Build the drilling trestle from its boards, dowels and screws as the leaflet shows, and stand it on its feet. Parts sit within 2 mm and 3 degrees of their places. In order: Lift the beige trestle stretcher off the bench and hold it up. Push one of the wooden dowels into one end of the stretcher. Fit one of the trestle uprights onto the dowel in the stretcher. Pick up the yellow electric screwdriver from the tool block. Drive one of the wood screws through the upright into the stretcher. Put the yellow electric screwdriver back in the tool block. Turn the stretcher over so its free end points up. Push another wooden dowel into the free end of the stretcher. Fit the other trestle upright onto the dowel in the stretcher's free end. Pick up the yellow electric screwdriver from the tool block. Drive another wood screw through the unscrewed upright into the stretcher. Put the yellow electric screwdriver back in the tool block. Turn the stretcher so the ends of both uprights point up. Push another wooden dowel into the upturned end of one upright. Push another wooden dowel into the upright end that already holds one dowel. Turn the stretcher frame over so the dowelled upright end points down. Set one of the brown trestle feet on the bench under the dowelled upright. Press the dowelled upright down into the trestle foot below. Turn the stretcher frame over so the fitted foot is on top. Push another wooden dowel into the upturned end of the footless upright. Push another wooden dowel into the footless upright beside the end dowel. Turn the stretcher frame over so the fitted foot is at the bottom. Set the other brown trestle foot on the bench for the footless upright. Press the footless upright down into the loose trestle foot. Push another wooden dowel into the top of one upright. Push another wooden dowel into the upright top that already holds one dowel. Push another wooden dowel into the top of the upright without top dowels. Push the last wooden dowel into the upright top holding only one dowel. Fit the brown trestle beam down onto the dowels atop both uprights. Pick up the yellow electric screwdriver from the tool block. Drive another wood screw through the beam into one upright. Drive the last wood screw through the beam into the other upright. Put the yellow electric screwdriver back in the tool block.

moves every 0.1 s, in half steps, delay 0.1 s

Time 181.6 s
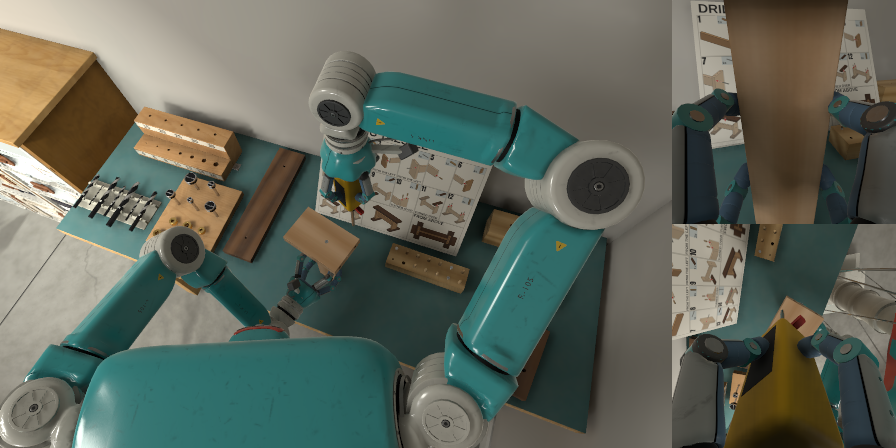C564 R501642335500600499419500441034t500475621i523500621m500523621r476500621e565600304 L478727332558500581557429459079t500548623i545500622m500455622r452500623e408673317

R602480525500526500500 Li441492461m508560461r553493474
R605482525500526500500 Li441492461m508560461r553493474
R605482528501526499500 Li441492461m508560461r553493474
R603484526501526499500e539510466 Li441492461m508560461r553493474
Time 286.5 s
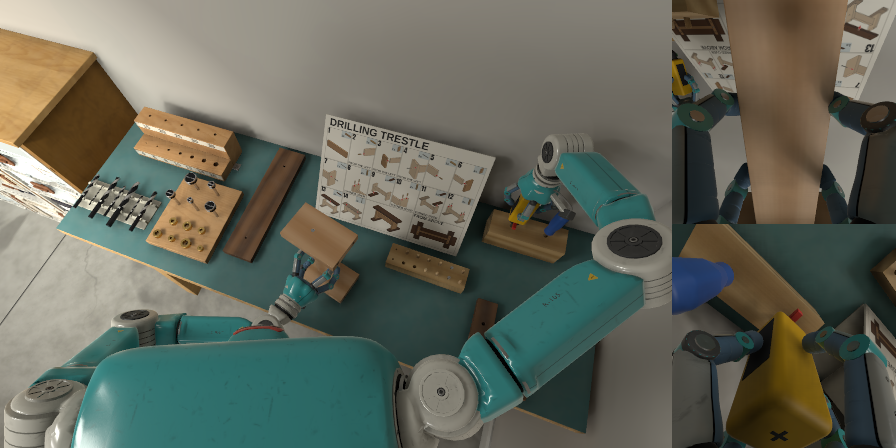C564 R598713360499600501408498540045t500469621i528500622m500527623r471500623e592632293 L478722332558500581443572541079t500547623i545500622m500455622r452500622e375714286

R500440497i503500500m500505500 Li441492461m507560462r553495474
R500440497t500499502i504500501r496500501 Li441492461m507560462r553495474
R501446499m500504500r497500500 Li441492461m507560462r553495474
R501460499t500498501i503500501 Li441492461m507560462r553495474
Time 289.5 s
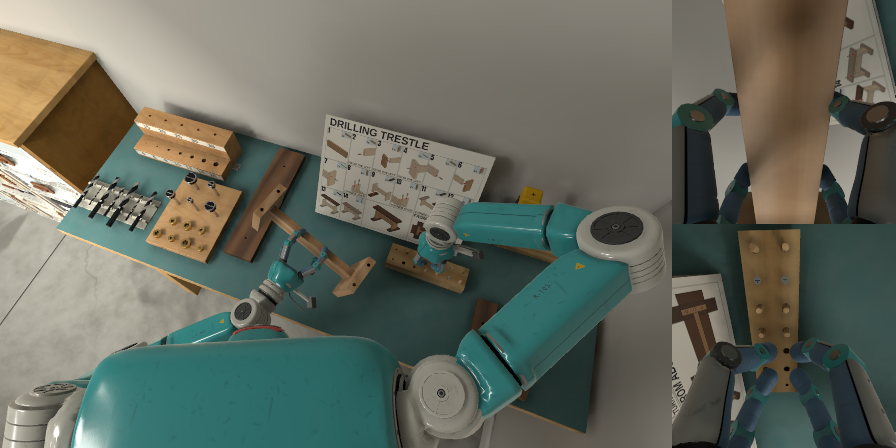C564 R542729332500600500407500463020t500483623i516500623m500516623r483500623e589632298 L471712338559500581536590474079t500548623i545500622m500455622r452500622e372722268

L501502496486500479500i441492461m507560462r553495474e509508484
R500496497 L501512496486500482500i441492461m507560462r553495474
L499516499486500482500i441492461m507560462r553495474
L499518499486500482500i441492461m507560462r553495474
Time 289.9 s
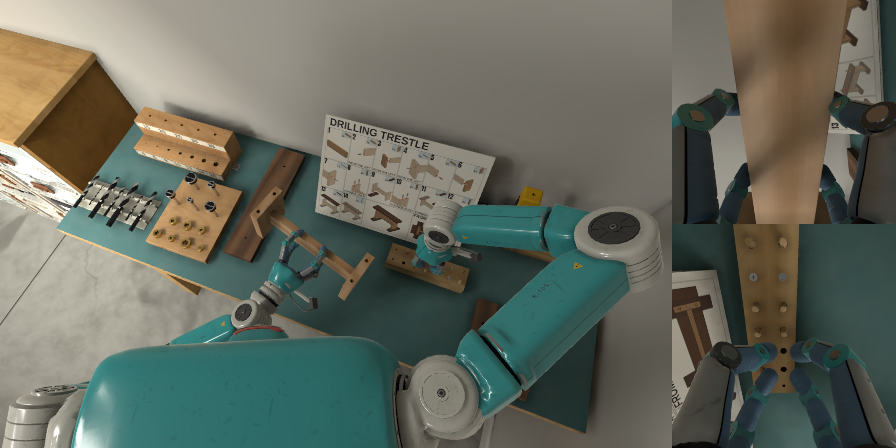C564 R541730332500600500407500462020t500483623i516500623m500516623r483500623e589633298 L471715337559500581550579464079t500548623i545500622m500455622r452500622e374725263

L501534499491500486500i441492461m507560462r553495474
L501560499494500492500i441492461m507560462r553495474
L501572496i441492461m507560462r553495474e538514437
L500570494i441492461m507560462r553495474e547512437
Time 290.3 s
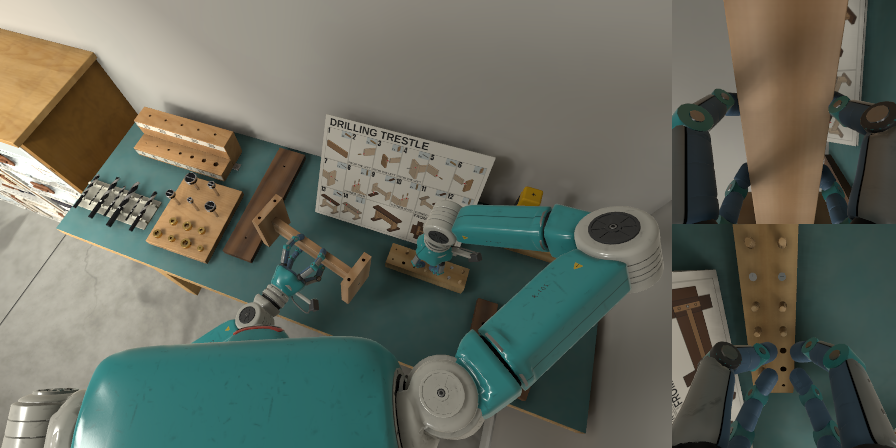C564 R541730332500600500407500462020t500483623i516500623m500516623r483500623e589633298 L470723338559500581557571459079t500548623i545500622m500455622r452500622e378727255

L500554494500500500500i441492461m507560462r553495474e543508450
L501536496i441492461m507560462r553495474
L501516499i441492461m507560462r553495474
Li441492461m507560462r553495474
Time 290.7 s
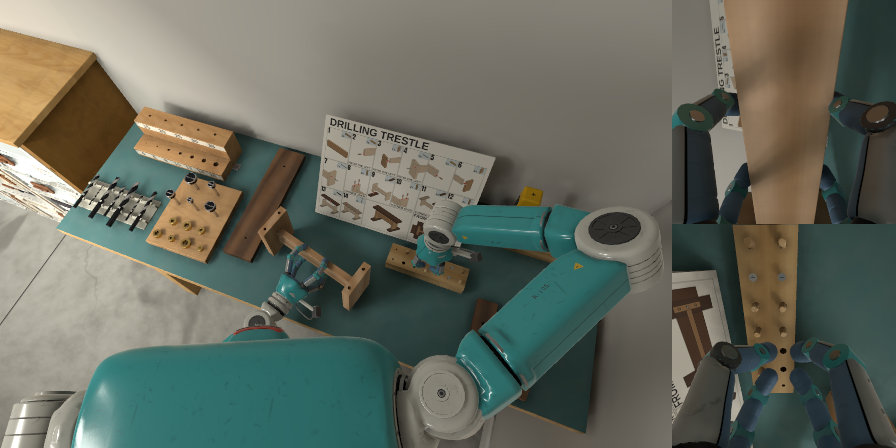C564 R541730332500600500407500462020t500483623i516500623m500516623r483500623e589633298 L471736337559500581557571459079t500548623i545500622m500455622r452500622e386729244

Li441492461m507560462r553495474
L500496497i441492461m507560462r553495474
L500496497500500500500i441492461m507560462r553495474
Li441492461m507560462r553495474
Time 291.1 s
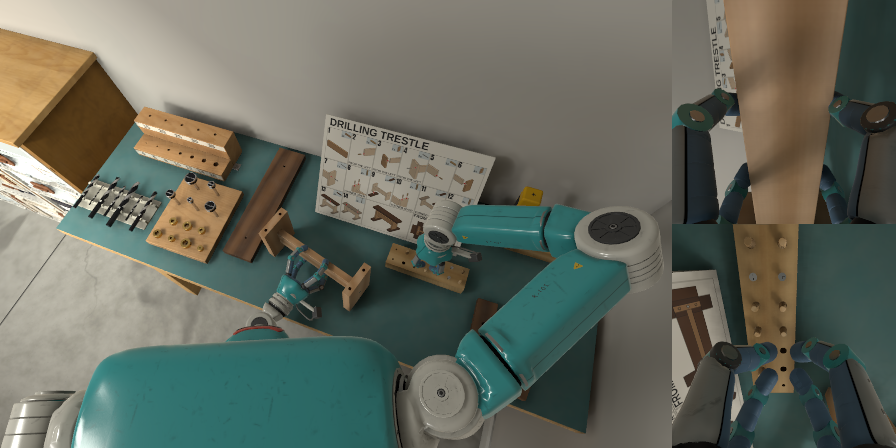C564 R541730332500600500407500462020t500483623i516500623m500516623r483500623e589633298 L471737337559500581557571459079t500548623i545500622m500455622r452500622e386729245

Li441492461m507560462r553495474
Li441492461m507560462r553495474
R500506500 Li441492461m507560462r553495474
R500518500e491506513 Li441492461m507560462r553495474
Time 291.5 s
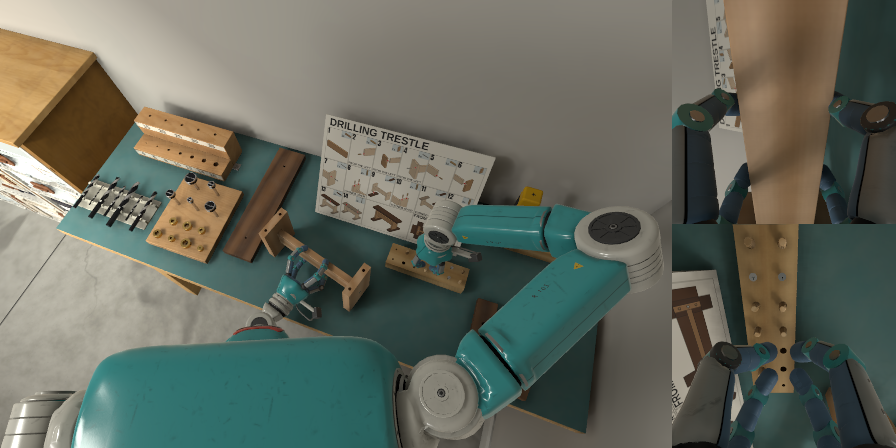C564 R541730332500600500407500462020t500483623i516500623m500516623r483500623e589633298 L471737337559500581557571459079t500548623i545500622m500455622r452500622e386729244

R501534499499498499500 Li441492461m507560462r553495474e505500494
R503546500 Li441492461m507560462r553495474
R501548499 Li441492461m507560462r553495474
R501540499 Li441492461m507560462r553495474
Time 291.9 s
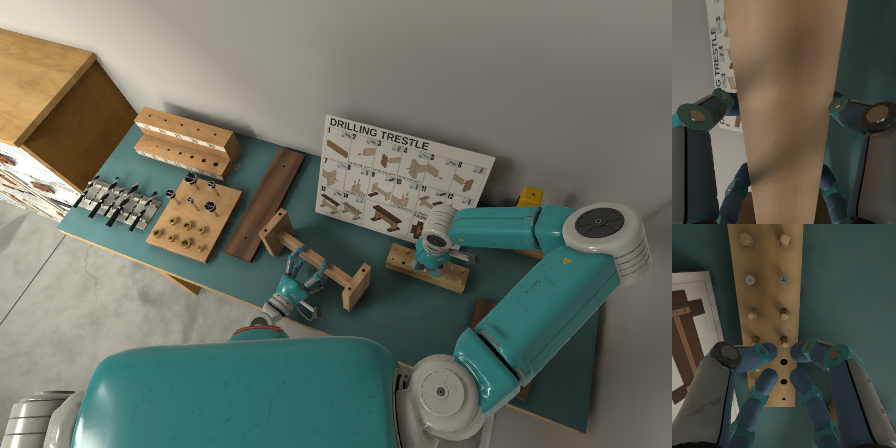C564 R541737332500600499408500461020t500483623i516500623m500516623r483500623e587636302 L470737337559500581557571459079t500548623i545500622m500455622r452500622e387729244

R499528499 Li441492461m507560462r553495474
R500516500 Li441492461m507560462r553495474
R500508500 Li441492461m507560462r553495474
Li441492461m507560462r553495474
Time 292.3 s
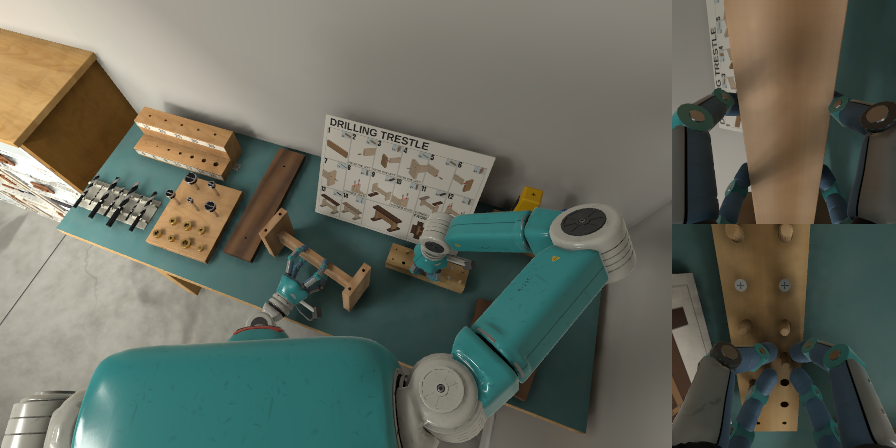C564 R541745333500600500408500461020t500483623i516500623m500516623r483500623e585641304 L471737337559500581557571459079t500548623i545500622m500455622r452500622e387729244

R500498497 Li441492461m507560462r553495474
Li441492461m507560462r553495474
Ri499500500m500499500r501500500 Li441492461m507560462r553495474
Rt500505500i495500500m500495500r505500500 Li441492461m507560462r553495474
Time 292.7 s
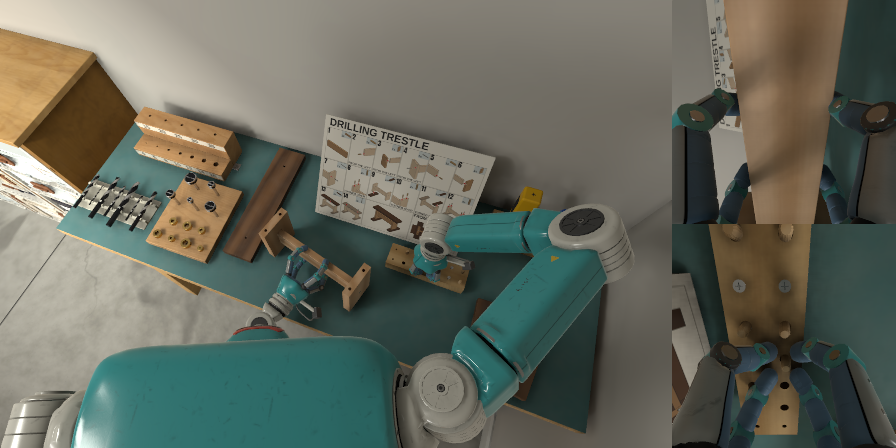C564 R541745332500600500408500461020t500483623i516500623m500516623r483500623e585641304 L471737337559500581557571459079t500548623i545500622m500455622r452500622e387729244

Li441492461m507560462r553495474
Ri495500500m500495500r505500500 Li441492461m507560462r553495474
Rt500505500i494500500m500494500r505500500 Li441492461m507560462r553495474
Rt500505500i494500500m500495500r505500500 Li441492461m507560462r553495474
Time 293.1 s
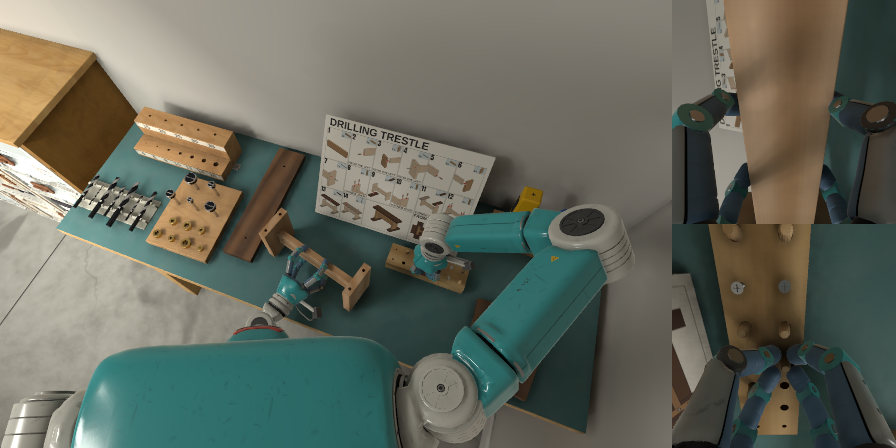C564 R541745332500600500408500461010t500488623i512500623m500512623r488500623e585641304 L471737337559500581557571459079t500548623i545500622m500455622r452500622e387729244

Ri494500500m500494500r505500500 Li441492461m507560462r553495474
Rt500500499i497500500m500499500 Li441492461m507560462r553495474
Rt500508495i486500492m500486492r513500492 Li441492461m507560462r553495474
Rt500517489i475500481m500475481r524500482 Li441492461m507560462r553495474
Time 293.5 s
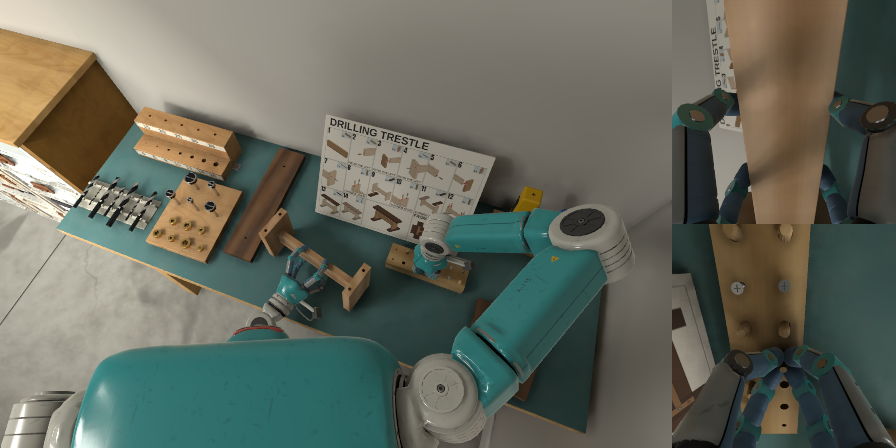C564 R541745332500600500408500461006t500490623i509500625m500509625r490500624e585641304 L470737337559500581557571459079t500548623i545500622m500455622r452500622e387729244

Rt500522485i469500473m500469474r530500474 Li441492461m507560462r553495474
Rt500520486i470500475m500471476r529500476 Li441492461m507560462r553495474
Li441492461m507560462r553495474
R500492500i471500476 Li441492461m507560462r553495474
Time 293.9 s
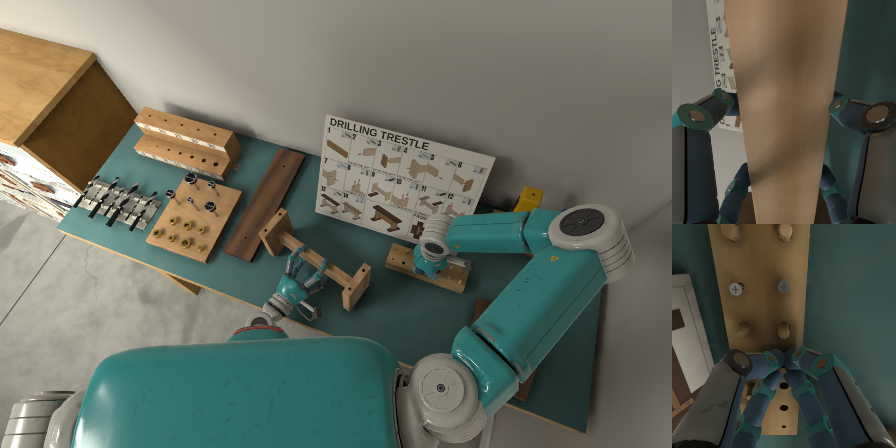C564 R541745332500600500408500461001t500492622i507500623m500507623r492500623e585641304 L470737337559500581557571459079t500548623i545500622m500455622r452500622e387729244

R500486500 Li441492461m507560462r553495474
R500478500 Li441492461m507560462r553495474
R500468497 Li441492461m507560462r553495474
R500460497 Li441492461m507560462r553495474
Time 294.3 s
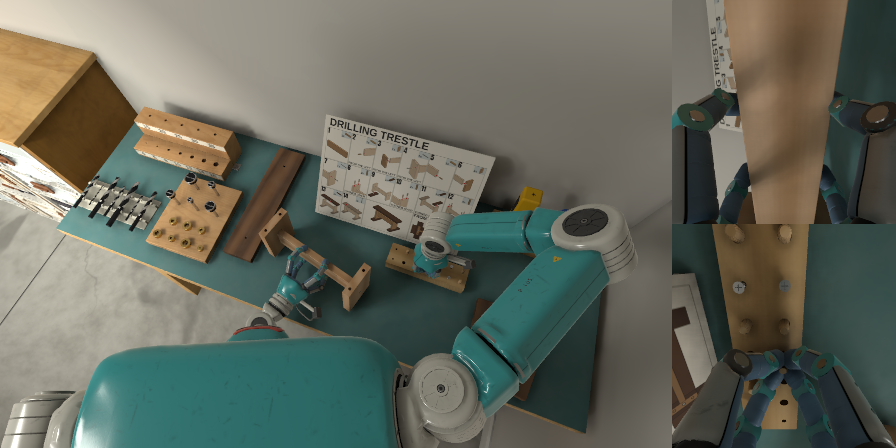C564 R542742332500600500408500461001t500492622i507500623m500507623r492500623e586639303 L470737337559500581557571459079t500548623i545500622m500455622r452500622e387729244

R500456500 Li441492461m507560462r553495474
R497464497500492500500 Li441492461m507560462r553495474
R491476495500480500500e497482500 Li441492461m507560462r553495474
R488484492500474500500 Li441492461m507560462r553495474
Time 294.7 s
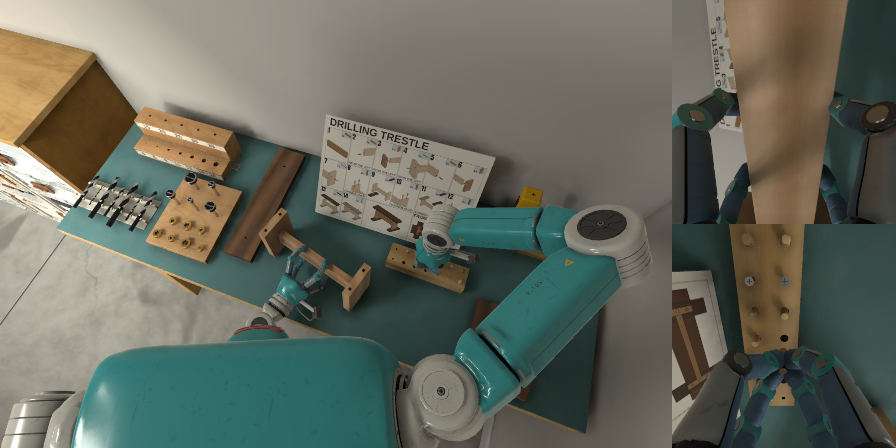C564 R541734332500600500410500457001t500492622i507500623m500507623r492500623e587635301 L471737337559500581557571459079t500548623i545500622m500455622r452500622e387729244

R487484494500470500500 Li441492461m507560462r553495474
R487482494500468500500 Li441492461m507560462r553495474
R485476492500466500500 Li441492461m507560462r553495474
R484472494499462501500 Li441492461m507560462r553495474
